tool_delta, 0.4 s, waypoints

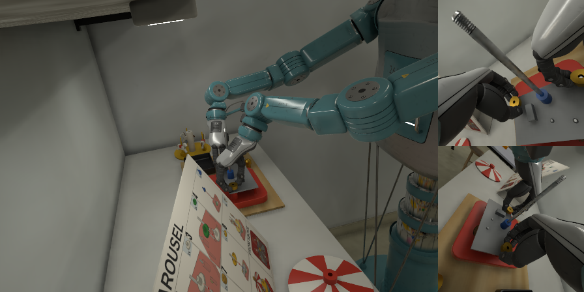R -46 458 812, 0 100 0, -18 1 -98, 20, tips 17 28 125, 24 63 125, 6 64 125. L -19 457 691, 0 100 0, 85 0 52, 21, tips 15 -28 124, 25 -64 126, 7 -64 125. Base. Camera 1338, -6 44 90, 99 13 0

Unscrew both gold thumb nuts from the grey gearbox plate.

R501500500500500581509t500496500i500506500m500504500 L499500500500500581511t500504500i500494500m500494500 B500500500
